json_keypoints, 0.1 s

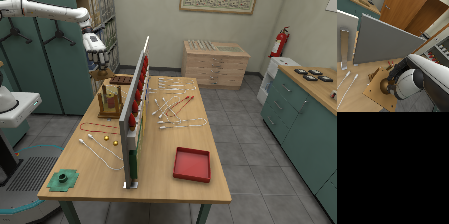R 638 154 274, -1 0 -100, 62 -78 -1, 10, tips 21 50 176, 34 80 178, 8 82 177, -14 61 80, -31 60 72. Base. Camera 993 -990 753, 5 82 -57, 100 -2 6
{"arm": {"points": [638.9, 153.9, 394.4, 628.3, 165.9, 274.5, 647.1, 142.3, 274.3], "thumb": [21.0, 49.8, 176.1], "index": [34.0, 80.5, 177.5], "middle": [7.9, 82.3, 177.4], "ring": [-14.2, 61.0, 79.6], "little": [-31.3, 59.6, 72.3]}, "base": [0.0, 0.0, 0.000]}

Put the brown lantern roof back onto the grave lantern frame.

{"arm": {"points": [647.2, 137.8, 396.4, 639.9, 145.0, 276.4, 654.5, 131.3, 276.4], "thumb": [23.9, 77.0, 166.2], "index": [31.0, 67.2, 172.2], "middle": [7.7, 69.4, 171.5], "ring": [-14.4, 61.3, 79.3], "little": [-30.7, 59.6, 72.4]}, "base": [0.1, 0.1, 0.000]}
